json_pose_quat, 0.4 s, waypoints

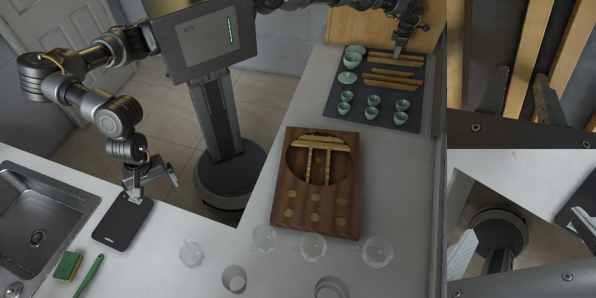R 549 -343 297, 0 0 -100, 0 -100 0, 110. L 145 895 36, 0 0 -100, 71 -70 0, 31. Base. Camera 1067 -204 1010, -62 10 -78, 35 92 -16
{"right": {"position": [0.549, -0.343, 0.297], "rotation": [0.000, -1.000, 0.000, 0.000], "gripper": 0.110}, "left": {"position": [0.145, 0.895, 0.036], "rotation": [0.000, -0.923, -0.385, 0.002], "gripper": 0.031}, "base": [0.000, 0.000, 0.000]}

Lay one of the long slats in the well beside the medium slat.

{"left": {"position": [0.145, 0.895, 0.031], "rotation": [0.001, -0.923, -0.384, 0.000], "gripper": 0.016}}
